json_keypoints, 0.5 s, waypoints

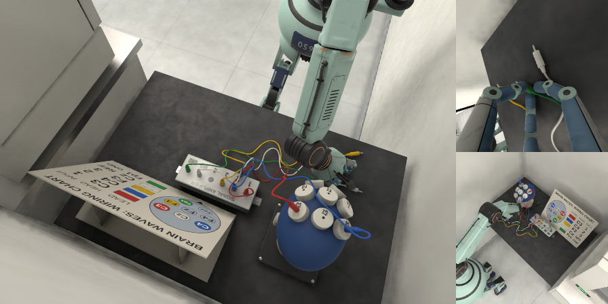R 479 219 15, -29 54 -79, 38 -69 -62, 15, tips 0 -18 147, 13 5 146, -13 5 145. Base. Camera 897 37 839, -39 -17 -91, -39 92 -1
{"arm": {"points": [514.2, 154.1, 110.0, 472.6, 231.1, 26.1, 485.8, 207.2, 4.8], "thumb": [0.0, -17.8, 146.6], "index": [13.2, 4.7, 145.6], "middle": [-13.5, 4.7, 145.5]}, "base": [0.0, 0.0, 0.000]}

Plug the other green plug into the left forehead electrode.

{"arm": {"points": [513.6, 155.3, 107.0, 474.6, 227.1, 18.5, 482.2, 213.3, 6.2], "thumb": [0.0, -18.1, 146.8], "index": [2.3, 4.3, 142.8], "middle": [-3.6, 3.7, 143.9]}}
